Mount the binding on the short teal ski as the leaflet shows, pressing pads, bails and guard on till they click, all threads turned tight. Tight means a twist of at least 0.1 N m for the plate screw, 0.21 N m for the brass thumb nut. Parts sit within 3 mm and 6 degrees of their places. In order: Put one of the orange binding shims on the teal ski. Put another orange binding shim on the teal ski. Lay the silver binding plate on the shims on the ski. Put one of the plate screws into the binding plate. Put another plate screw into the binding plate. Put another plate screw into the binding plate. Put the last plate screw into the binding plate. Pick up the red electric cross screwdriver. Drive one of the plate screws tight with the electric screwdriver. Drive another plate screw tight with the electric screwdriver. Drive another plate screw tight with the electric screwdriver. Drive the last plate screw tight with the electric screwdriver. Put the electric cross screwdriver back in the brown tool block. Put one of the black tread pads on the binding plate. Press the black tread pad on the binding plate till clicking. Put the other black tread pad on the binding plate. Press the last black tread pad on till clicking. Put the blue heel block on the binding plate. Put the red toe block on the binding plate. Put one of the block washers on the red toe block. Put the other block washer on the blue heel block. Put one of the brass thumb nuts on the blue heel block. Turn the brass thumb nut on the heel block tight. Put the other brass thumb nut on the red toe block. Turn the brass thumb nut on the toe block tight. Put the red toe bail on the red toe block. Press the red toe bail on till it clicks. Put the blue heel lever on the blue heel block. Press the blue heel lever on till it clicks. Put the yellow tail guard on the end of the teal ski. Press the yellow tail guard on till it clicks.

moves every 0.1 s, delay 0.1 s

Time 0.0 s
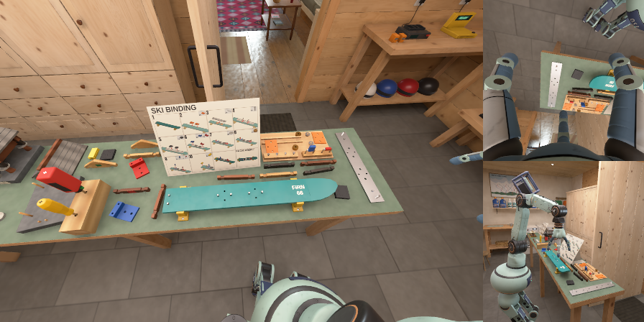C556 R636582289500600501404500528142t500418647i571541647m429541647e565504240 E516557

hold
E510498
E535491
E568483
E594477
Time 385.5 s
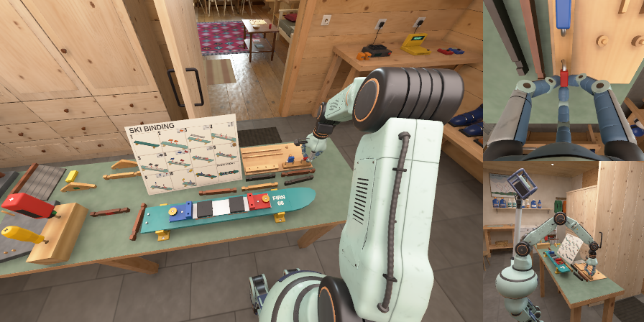C551 R581652380500600500538500593011t500488646i512507646m489507646e565537313 E491552

R500476499
R496469496500502500500
R492466493500505500500
R484470488500509500500
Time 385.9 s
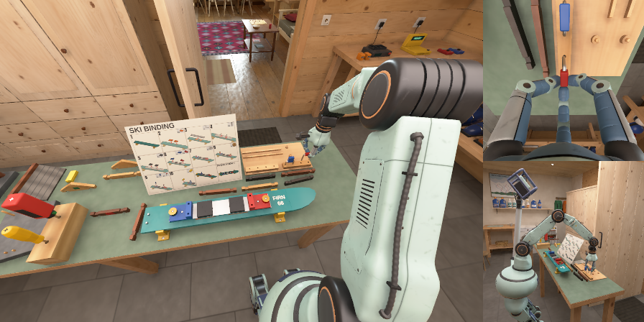C551 R580641379500600500540500592011t500488646i512507646m489507646e564532309 E491552

R477477482500513500500
R473485477500516500500
R471491476500518500500t500510495i487491492
R469494475500518500500i488491493
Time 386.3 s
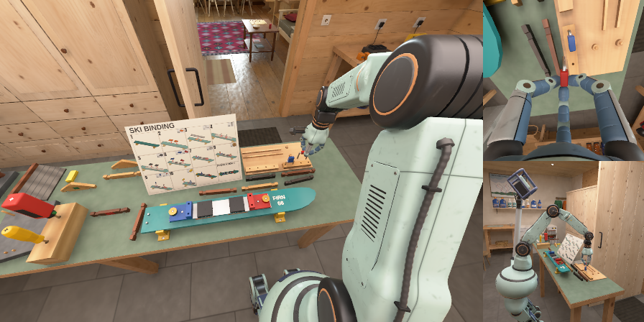C551 R570632371500600501558499582011t500488646i512507646m489507645e559523300 E491552

R469496475500517501500
R470496475500518501500
R471496476499518501500
R470496476499518500500
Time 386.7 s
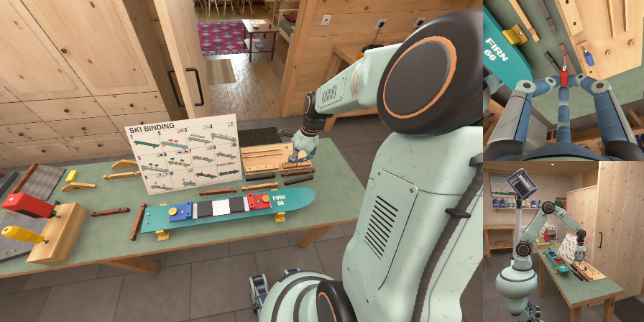C551 R556630361500600501577499563010t500488646i512507646m489507645e553517291 E491552

R470496475500518500500
R470496475500517501500
R470496475500518501500
R470497476499518500500
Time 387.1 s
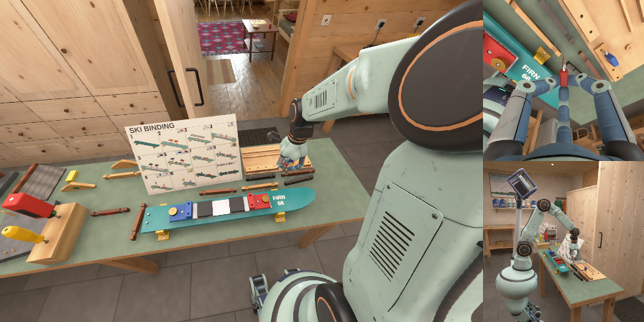C551 R543629350500600501591500541010t500488646i512507646m489507645e549512283 E491552

R470497476499518500500
R470496476500518501500m510494495
R470496476500518501500
R470496475500517501500i488490492m511493494
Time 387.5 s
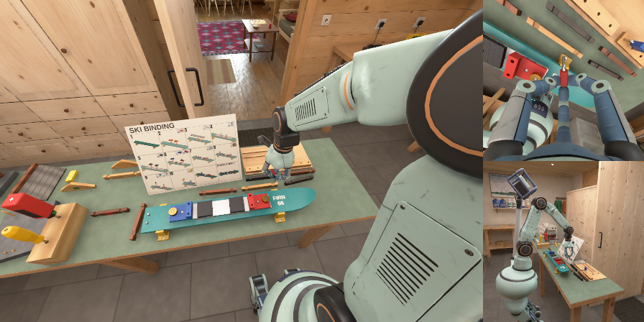C551 R530627339500600501599500515011t500488646i512507646m489507646e546509275 E491552

R469496475500518500500i489491493m510493494
R470496476499518500500t500511495i487490492m512492493
R471497476499518501500t500513494i485489490m513491492
R472497477500517501500t500514493i483488489m515491491
